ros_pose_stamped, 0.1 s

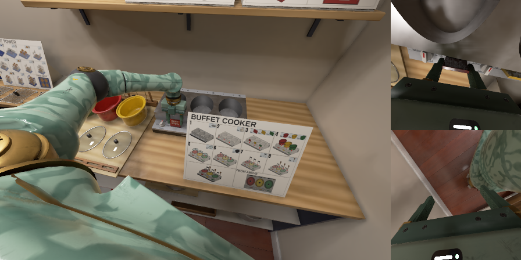R 84 -324 558, -26 0 -97, -1 100 0, 110. L 485 379 932, -13 -2 -99, 33 -94 -2, 55. Base. Head 30 50. Camera 106 39 1461, 56 32 -77, 50 -87 0
right_pose: {position: {x: 0.0839, y: -0.3235, z: 0.5576}, orientation: {x: 0.005, y: -0.992, z: 0.000, w: 0.129}}
right_gripper: {position: 0.1100}
left_pose: {position: {x: 0.4848, y: 0.3794, z: 0.9321}, orientation: {x: -0.984, y: -0.168, z: 0.066, w: 0.000}}
left_gripper: {position: 0.0547}
base: {forward: 0.0000, left: 0.0000, turn_left: 0.000}
head: {pan: 0.525, tilt: 0.873}

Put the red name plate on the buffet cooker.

right_pose: {position: {x: 0.0837, y: -0.3237, z: 0.5576}, orientation: {x: 0.005, y: -0.992, z: 0.000, w: 0.129}}
left_pose: {position: {x: 0.4851, y: 0.3793, z: 0.9287}, orientation: {x: -0.983, y: -0.168, z: 0.076, w: 0.003}}
left_gripper: {position: 0.0448}
base: {forward: 0.0003, left: -0.0002, turn_left: 0.000}
